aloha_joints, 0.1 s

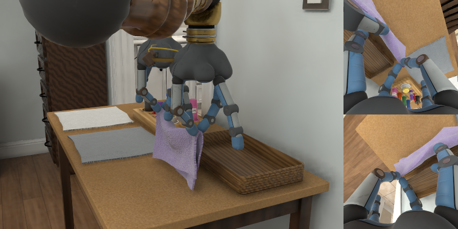R joints 71 56 -103 118 54 -96 38, 538 -288 159, -1 0 -100, 98 18 0, 1, tips 0 -15 176, 116 0 177, 0 6 173, -116 0 176. L joints 20 57 -94 102 57 -93 93, 540 -78 157, 0 0 -100, -98 -18 0, 2, tips 0 13 175, 116 0 177, 0 -9 174, -116 0 177. Torso joints 506. Base. Camera 162 -975 408, 40 88 -27, 91 -41 0
[0.345, 0.995, -1.634, 1.782, 0.994, -1.631, 1.617, 0.01, 0.000, 0.013, 0.175, 0.116, 0.000, 0.177, 0.000, -0.009, 0.174, -0.116, 0.000, 0.177, 1.245, 0.974, -1.790, 2.056, 0.948, -1.675, 0.662, 0.01, 0.000, -0.015, 0.176, 0.116, 0.000, 0.177, 0.000, 0.006, 0.173, -0.116, 0.000, 0.176, 0.506, 0.000, 0.000, 0.000]

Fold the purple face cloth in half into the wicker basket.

[0.346, 0.993, -1.635, 1.789, 0.992, -1.635, 1.623, 0.00, 0.000, 0.006, 0.171, 0.115, 0.000, 0.177, 0.000, 0.000, 0.168, -0.116, 0.000, 0.177, 1.252, 0.971, -1.798, 2.060, 0.943, -1.672, 0.662, 0.00, 0.000, -0.006, 0.171, 0.116, 0.000, 0.177, 0.000, -0.004, 0.167, -0.116, 0.000, 0.177, 0.506, 0.000, 0.000, 0.000]
